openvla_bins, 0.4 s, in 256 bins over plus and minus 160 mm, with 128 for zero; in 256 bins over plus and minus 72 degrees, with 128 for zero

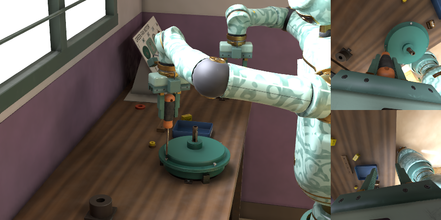R 244 -120 1952, -1 93 37, 100 3 -3, 52. L 8 10 1589, -3 93 36, 92 -11 37, 32. Base. Camera 801, 1 -93 -37

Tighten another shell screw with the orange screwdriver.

128 128 128 128 128 128 121 129 129 127 125 213 161 52 128 128 128
